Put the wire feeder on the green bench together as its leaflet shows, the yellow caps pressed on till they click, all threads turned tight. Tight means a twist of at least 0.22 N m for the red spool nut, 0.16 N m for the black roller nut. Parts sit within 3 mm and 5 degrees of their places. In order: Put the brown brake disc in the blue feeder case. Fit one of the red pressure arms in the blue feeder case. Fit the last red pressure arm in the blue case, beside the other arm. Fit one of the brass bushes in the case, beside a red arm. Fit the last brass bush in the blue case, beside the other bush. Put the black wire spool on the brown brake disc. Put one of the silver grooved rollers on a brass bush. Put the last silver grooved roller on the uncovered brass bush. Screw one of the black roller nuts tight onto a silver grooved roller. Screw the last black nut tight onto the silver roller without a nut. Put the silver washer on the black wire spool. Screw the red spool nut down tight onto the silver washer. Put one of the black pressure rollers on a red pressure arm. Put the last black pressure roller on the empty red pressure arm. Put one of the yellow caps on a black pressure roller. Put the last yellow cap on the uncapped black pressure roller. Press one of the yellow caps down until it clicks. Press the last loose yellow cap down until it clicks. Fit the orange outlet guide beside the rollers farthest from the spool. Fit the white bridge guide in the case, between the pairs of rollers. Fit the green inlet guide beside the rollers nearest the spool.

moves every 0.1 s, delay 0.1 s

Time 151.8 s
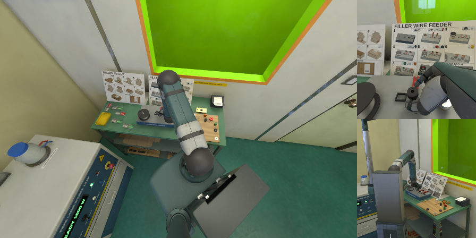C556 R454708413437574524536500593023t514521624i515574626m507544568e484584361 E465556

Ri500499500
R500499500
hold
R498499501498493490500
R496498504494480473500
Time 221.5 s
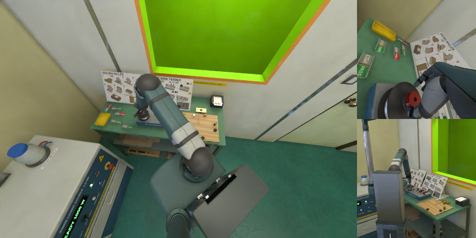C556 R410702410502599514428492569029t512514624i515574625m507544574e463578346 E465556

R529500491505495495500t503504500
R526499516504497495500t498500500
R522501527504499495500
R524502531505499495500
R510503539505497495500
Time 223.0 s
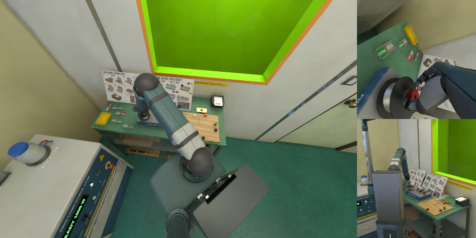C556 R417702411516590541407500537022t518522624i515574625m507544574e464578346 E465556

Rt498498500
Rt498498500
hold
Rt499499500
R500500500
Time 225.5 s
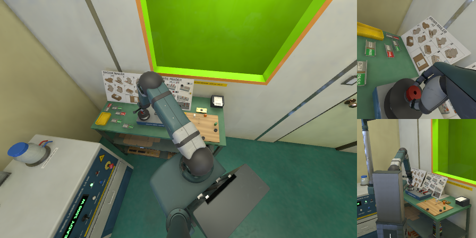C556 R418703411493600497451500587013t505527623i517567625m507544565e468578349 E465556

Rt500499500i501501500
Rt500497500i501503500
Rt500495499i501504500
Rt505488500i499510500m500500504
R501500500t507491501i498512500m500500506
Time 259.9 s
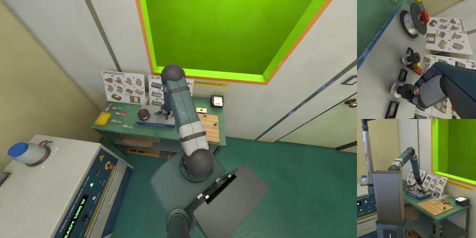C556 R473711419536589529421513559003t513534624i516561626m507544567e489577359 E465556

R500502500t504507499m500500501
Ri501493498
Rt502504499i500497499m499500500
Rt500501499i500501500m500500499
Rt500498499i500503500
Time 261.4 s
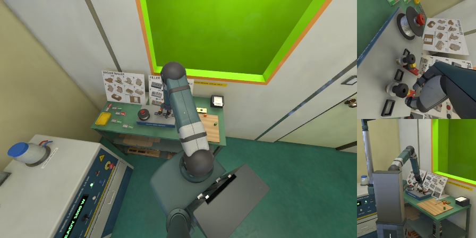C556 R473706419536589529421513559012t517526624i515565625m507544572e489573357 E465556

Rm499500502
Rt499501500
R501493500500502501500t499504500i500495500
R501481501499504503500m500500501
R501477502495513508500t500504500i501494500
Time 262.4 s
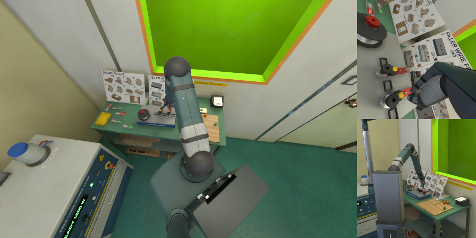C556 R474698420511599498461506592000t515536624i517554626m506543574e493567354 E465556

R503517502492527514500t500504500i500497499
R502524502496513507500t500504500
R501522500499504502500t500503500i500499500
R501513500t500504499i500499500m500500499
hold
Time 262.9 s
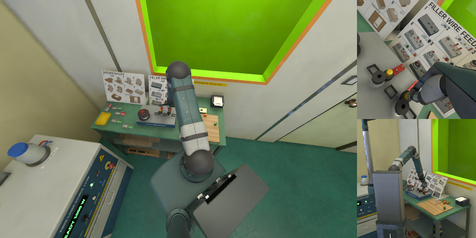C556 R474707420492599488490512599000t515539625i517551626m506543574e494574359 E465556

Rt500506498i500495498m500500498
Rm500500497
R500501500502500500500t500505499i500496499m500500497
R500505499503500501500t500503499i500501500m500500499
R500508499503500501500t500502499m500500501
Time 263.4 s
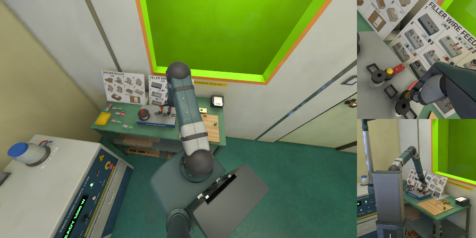C556 R474708420492599489490510599000t515538625i517549625m506543571e494574359 E465556

R500510500i500501500m500500502
R500510500t501507498i501498499
R500510499t503522491i504480490m500500499
Rt502518494i503485494m500500497
Rt501510498i500497499
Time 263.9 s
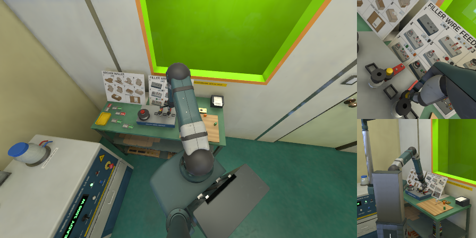C556 R474709421491599492490507599000t515538625i517547624m506543571e494576361 E465556

R500509498t501514496i502489496
Rt501509498i500498499
Rt501506499i500499500m500500502
R499504498500499500500t502516495i503486494
R498495499t501511497i501491497m500500501
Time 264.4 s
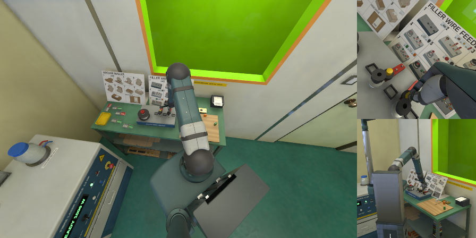C556 R474709421491599492490507599000t514539625i517549625m506543571e494575360 E465556

R490491501500498500500t501509497i501494498
R477491502500496500500t502507498i501496499
R468495503500494500500
R464499504500493500500i501494498
R466501504500494500500t501505498i500496499m500500501
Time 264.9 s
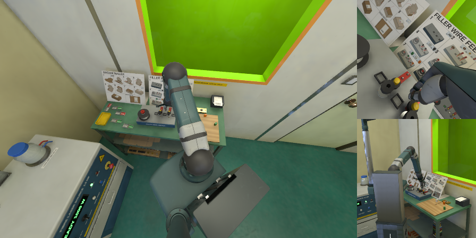C556 R463706422492599491482507598000t515540625i517550625m506543571e489575358 E465556

R471503502500495500500t501506498
R480506501500496500500t501510496i501492497
R489508500t502513496i502489496m500500497
R497510500t501505499i501496499
R500510500t501504499i501497499
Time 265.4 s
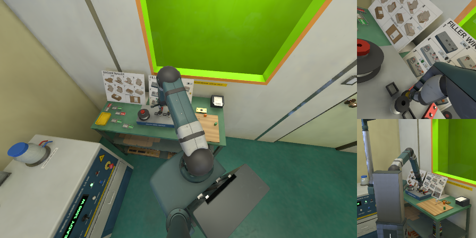C556 R454709422493599491477507597000t514540624i517550625m506543570e485578358 E465556

R500510499t502508498i502492497
R500510499t501503499i500499500m500500501
R500509499t502510497i501490496
Rt502512496i501489496
Ri502488495
Rt503514495i502488495
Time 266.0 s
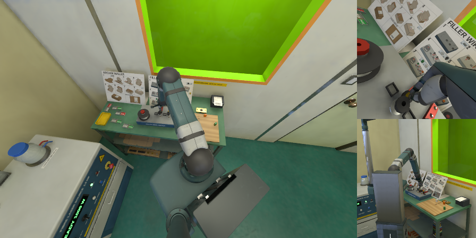C556 R454709423493599491477507597000t513539625i517548624m506543570e484580359 E465556

hold
Rt502509497i500492497
hold
R501504499
R501496498m500500501
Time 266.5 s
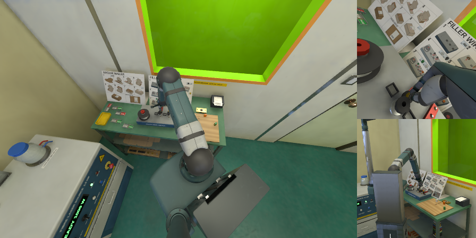C556 R454709423493599491477507597000t513538625i518548625m506543570e484579359 E465556

R501487499t502510498
R501480499t502507499i500499500
R501482499t502506499m500500501
R500491500t501503499i499502501m500500502
Rt502503499m500500502
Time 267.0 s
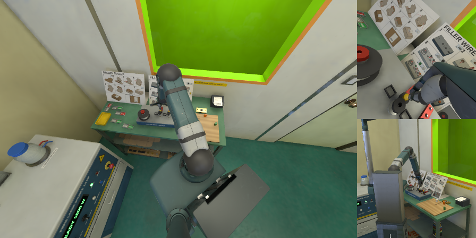C556 R454703422493599491477507597000t514539625i517549625m506543571e485574356 E465556

Rt502511496i501492497
Rt503516494i503485494m500500499
R503494499500501500500t502512496i502489496
R508483499t501496499i499505500m501500500
R522483499500503499500t501480500i498520501m500500502
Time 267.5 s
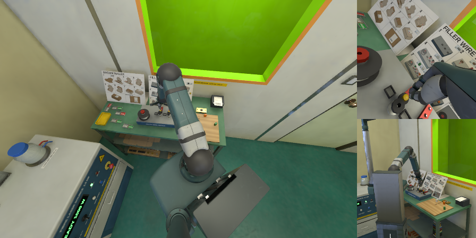C556 R455701422493599491478507597000t514541624i519550625m506543572e486571355 E465556

R542496497500506499500t501474500i498527500m500500503
R556509495501508499500t500479500i498523500
R560513495501508498500
R561513495500509498500t500497500
R562513495500510498500i499500500
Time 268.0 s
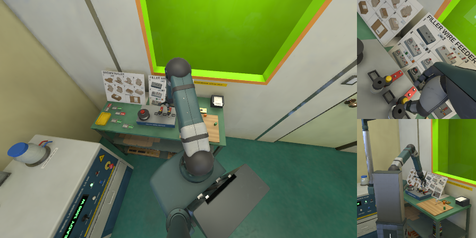C556 R478701420494600493489507599029t515516624i516578626m506543575e498569357 E465556

R563512495500510498500
R563512496501510498500
R562512496501510498500
R562513495500510498500
R563513495500510498500
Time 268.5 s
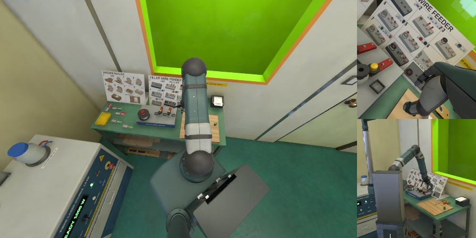C556 R509707418495600495507506600029t515516624i515577626m506543575e514572360 E465556

R563512495500510498500
R563512495500510498500
R563512495500510498500
R558511495500509498500
R550510495500508498500
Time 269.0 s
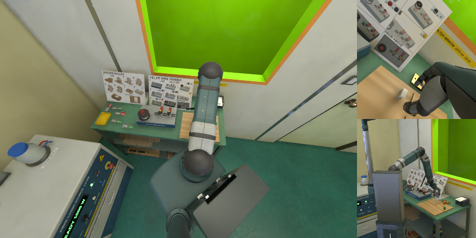C556 R539714415497600495525506597029t515516624i515577626m506543575e532577360 E465556

R535506496500506499500
R517503498
hold
hold
hold
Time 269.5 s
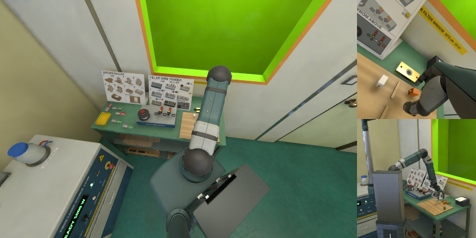C556 R551716414498600495532505595029t515516624i515577626m506543575e537579360 E465556

R511497506500501499500
R519497511500502499500
R519506512500503500500
R512517508
R506524504
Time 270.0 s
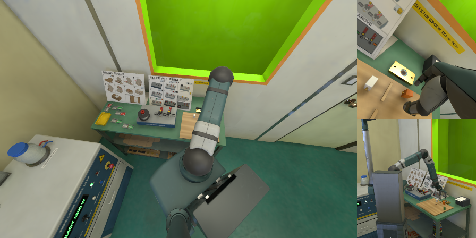C556 R557717418498600495534506594029t515516624i515577626m506543575e540583360 E465556

R502524501
R501523499
R500519499
R501512496501501500500
R502504493
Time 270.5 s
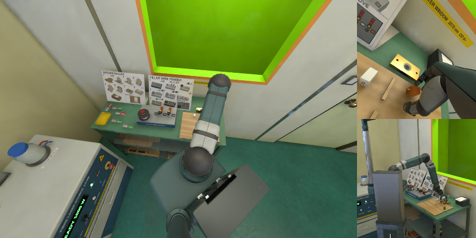C556 R558728418498600495535506594029t515516624i515577626m506543575e541591363 E465556

R503500491500501500500
R504500491500501500500
R504500492500501500500
R504500492500501500500
R503500491500501500500
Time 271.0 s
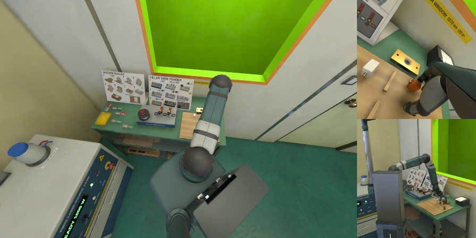C556 R559729414498600495537505593029t515516624i515577626m506543575e543591362 E465556

R503499491500501500500
R503494497500501500500
R504488502
R503482503
R501480501
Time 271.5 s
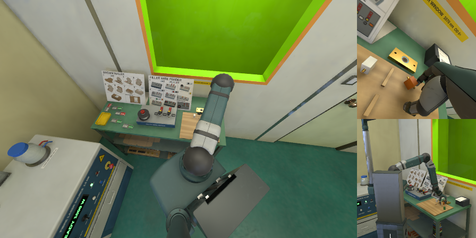C556 R561726412498600495538505592029t515516624i515577626m506543575e544587360 E465556

R500486500
hold
hold
hold
R498483500501502501500t500505500i500494500
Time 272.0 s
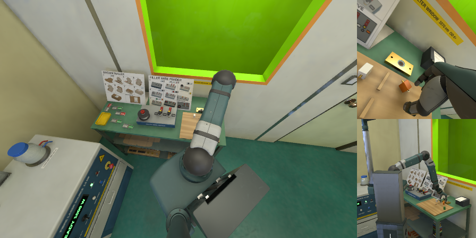C556 R561721412498600495538505592029t515516624i515577626m506543575e543584359 E465556

R493469499503504503500
R481473496507511507500t500505500i500494500
R471489494511516512500t500504500i500494500
R477499496509513510500t500504500
R490501499t500504500
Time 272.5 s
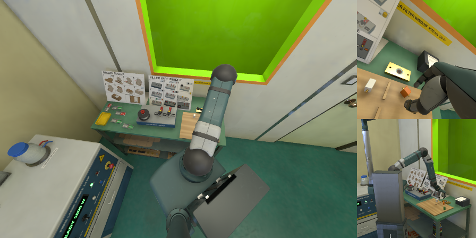C556 R553712411487599508553500585020t515522624i515570626m506543575e539576358 E465556

Rt500499500
Rt500504500i500495499m500500499
R500500501500500500500t500502500i500500499m500501500
R504499504501504502500i500501500
R510499508503508504500
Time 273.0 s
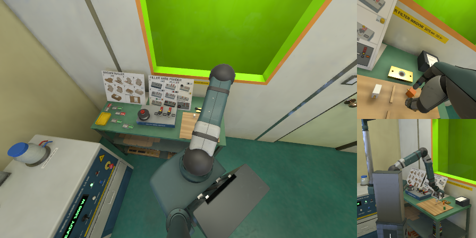C556 R552712411485598510555500584014t515525624i515566625m506544574e539576357 E465556

R516507512505512506500
R518517513506513507500m500499500
R514524510504510505500
R508526505502505503500
R504524501501502501500
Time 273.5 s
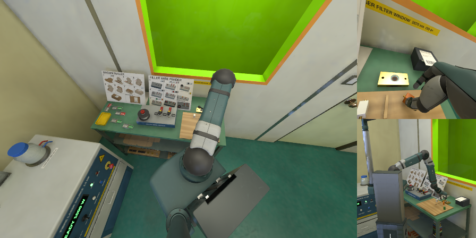C556 R558719417479596520569500572015t515526624i515568626m506543575e543586360 E465556

R502520499
R501511499
R500504499
R500500500
hold
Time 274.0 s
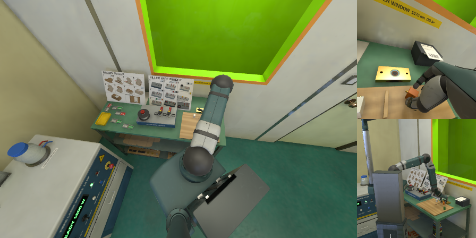C556 R559725417478595521570500572015t515526624i515568626m506543575e544591362 E465556

Rt500505500i500494500
hold
Ri500494500
Rt500504500i501494500
Rt500504500i501494500
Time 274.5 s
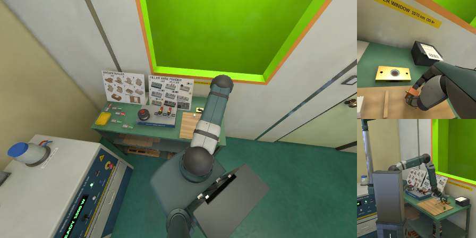C556 R559725417479595521570500572006t515531624i515561626m506543574e544591362 E465556

Rt500504500i501494500
Rt500502499i500496498
Rt500506498i501493497m500500497
R500498500
R500487500t501508498i501493498m500500497
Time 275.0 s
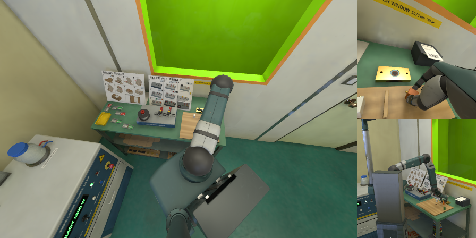C556 R559725417479595521570500572004t515531624i516558625m506543572e544591362 E465556

R497476500500499500500m500500497
R482472499500496500500m500500497
R465475498499492499500
R449481498499488499500m500500497
R440486498499486499500
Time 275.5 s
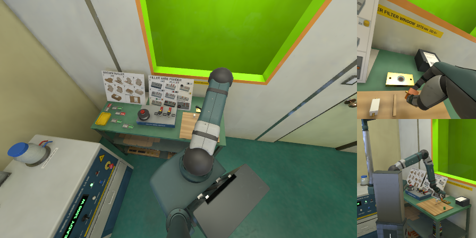C556 R550714417478596519564500577004t515532624i516558625m506543569e539581360 E465556

R436489498499485499500
R435490498499484499500m500500497
R435490498499484499500
R434490498499484499500
R434489497499484499500
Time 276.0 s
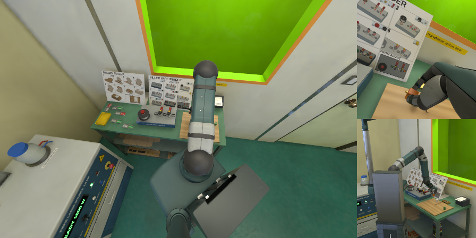C556 R515708415477597510539499592004t515532624i516558625m507544565e518573360 E465556

R434489497499483498500
R434489497499483498500
R437492497499485499500
R454505498500490500500
R473517499500494500500
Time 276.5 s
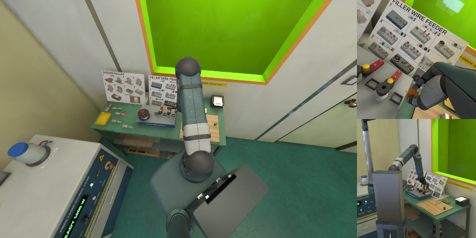C556 R488704414478597503515500599004t515532624i516558625m507544565e504569358 E465556

R488516500
R496507500
R499501499
hold
hold
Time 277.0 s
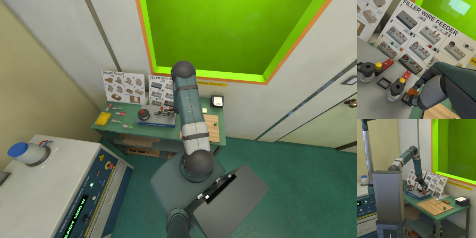C556 R483709414478597503511500599004t515532624i516558625m507544565e499574360 E465556

hold
R501503502500503502500
R502507503501505504500
R502511503501504503500
R501512501
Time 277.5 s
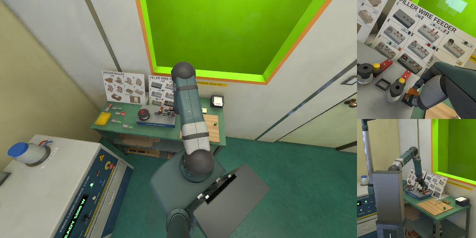C556 R483712415475597504516500599004t515532624i516558625m507544565e499576361 E465556

R501508500
hold
R500500500
hold
hold
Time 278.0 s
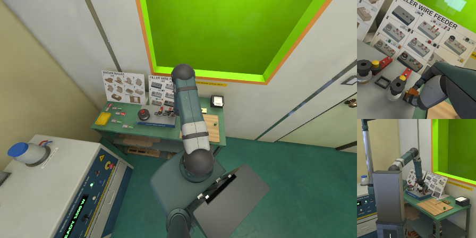C556 R483714415475597504516500599004t515532624i516558625m507544565e499578362 E465556

hold
Rt500504499i500497499
Rt501500500i500499500
Rt500498500i500502500
Rt500496500i500504500
Rt500494500i500508500m500500502
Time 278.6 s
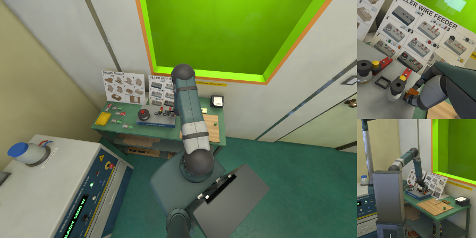C556 R483714415475597505516500599007t515530624i516560626m507544565e499578362 E465556

Rt500496500i499507500m500498504
Rt500499500i499504500m500500507
Rt500501500
R500495500
R500487500t500501500m500500502
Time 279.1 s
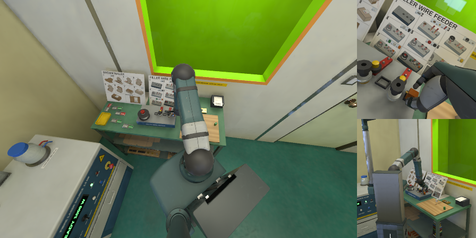C556 R483714415475597505516500599014t515526624i515567626m507543571e499578362 E465556

R500480500m500500502
R500478500m500500502
R500483500
R500492500
R500498500
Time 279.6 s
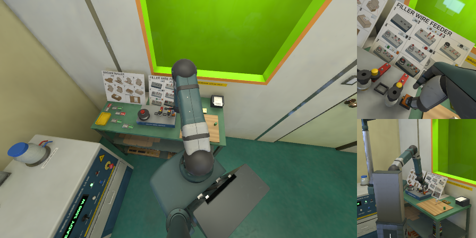C556 R484705415474597505516499599013t515527624i515567626m507543574e500571358 E465556

hold
hold
R517504497499504500500t500489500i500511500
R537509495498507499500
R554513494498510499500
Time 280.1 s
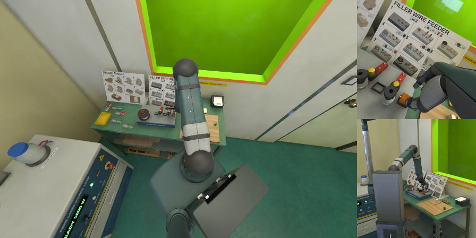C556 R488706414475597505519500598020t515522625i515572626m507543574e502571358 E465556

R563514493498512498500
R567515492497513498500
R567515492497513498500
R560514493497512499500
R549511494498509499500
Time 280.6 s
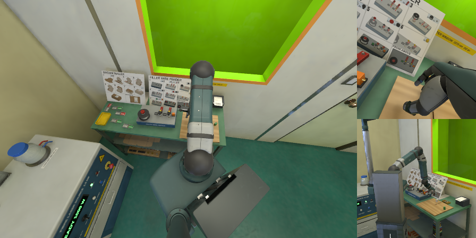C556 R521714410478597505541505591029t515516624i515578626m507543574e522576361 E465556

R530506496499505499500
R513501499
hold
R502500500
R501500500500500500500
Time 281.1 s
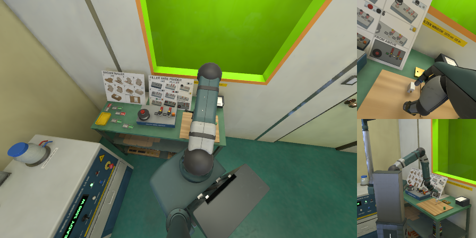C556 R529715409479598505546505589029t515516624i515578626m507543574e527577361 E465556

hold
R505499503500501500500
R514498509500503500500
R518504512500503500500
R514514509500502500500
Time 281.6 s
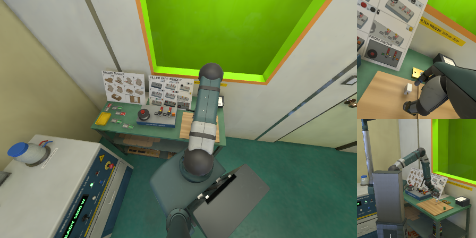C556 R533715412479598506548505587029t515516624i515578626m507543574e529578361 E465556

R507522504500501500500
R502525501
R501524500
R501521499
R498515500
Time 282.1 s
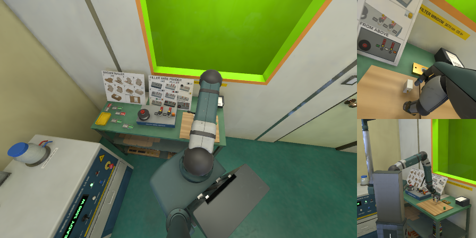C556 R535727413479598506549505587029t515516624i515578626m507543574e531589365 E465556

R494508502500499500500
R491502504500498500500
R490500505500497500500
R490500505
R490500505500498500500
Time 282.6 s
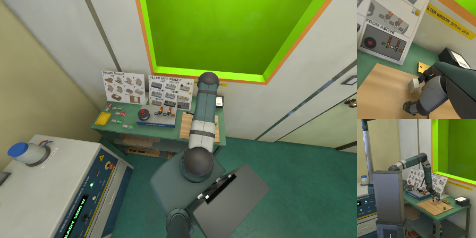C556 R532729415479598505546505588029t515516624i515578626m507543574e529591366 E465556

R489500504500497500500
R489499502
R489499500500498500500
R489500499500498500500
R491497500500498500500
